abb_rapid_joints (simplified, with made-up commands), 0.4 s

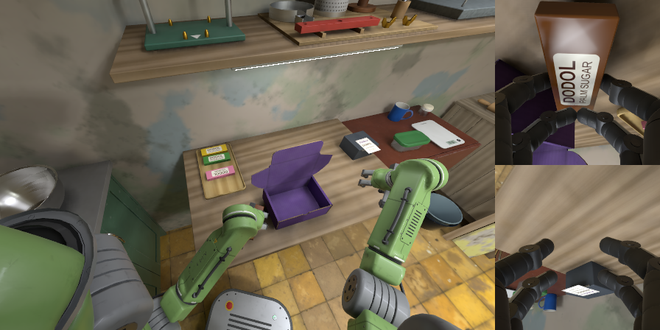R joints 20 -15 69 67 39 -109 -62, 581 -364 125, 52 -11 -85, 22 98 0, 43, tips 18 -30 147, 18 29 147, -18 29 147, -18 -30 147. L joints -33 -34 38 118 26 -116 -31, 402 53 50, 49 -7 -87, 14 99 0, 40, tips 18 26 147, 18 -30 147, -18 -8 141, -18 7 141. Torso joints 715. Base. Camera 108 15 697, 63 13 -77, 20 -98 0
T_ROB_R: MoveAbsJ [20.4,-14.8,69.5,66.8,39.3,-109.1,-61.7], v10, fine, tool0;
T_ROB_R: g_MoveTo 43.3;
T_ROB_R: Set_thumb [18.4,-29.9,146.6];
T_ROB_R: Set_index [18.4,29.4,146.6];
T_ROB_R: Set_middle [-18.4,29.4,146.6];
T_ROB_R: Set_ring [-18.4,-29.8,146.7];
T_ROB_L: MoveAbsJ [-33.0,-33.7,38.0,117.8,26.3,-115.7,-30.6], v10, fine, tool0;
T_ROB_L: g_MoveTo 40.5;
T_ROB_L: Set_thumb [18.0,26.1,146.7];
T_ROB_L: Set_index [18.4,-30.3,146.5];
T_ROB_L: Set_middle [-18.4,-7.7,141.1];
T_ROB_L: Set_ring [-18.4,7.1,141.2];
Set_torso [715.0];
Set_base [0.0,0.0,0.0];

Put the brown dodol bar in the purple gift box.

T_ROB_R: MoveAbsJ [20.4,-14.7,69.3,66.8,39.2,-109.0,-61.7], v10, fine, tool0;
T_ROB_R: g_MoveTo 43.5;
T_ROB_R: Set_thumb [18.4,-30.4,146.6];
T_ROB_R: Set_index [18.4,29.7,146.7];
T_ROB_R: Set_middle [-18.4,29.7,146.7];
T_ROB_R: Set_ring [-18.4,-29.3,146.7];
T_ROB_L: MoveAbsJ [-40.1,-24.3,51.5,105.6,32.5,-138.5,-6.5], v300, fine, tool0;
T_ROB_L: g_MoveTo 26.0;
T_ROB_L: Set_thumb [18.0,12.9,142.6];
T_ROB_L: Set_index [18.4,-10.8,141.5];
T_ROB_L: Set_middle [-18.4,-7.9,141.4];
T_ROB_L: Set_ring [-18.4,7.2,141.5];
Set_base [-0.1,0.1,0.0];
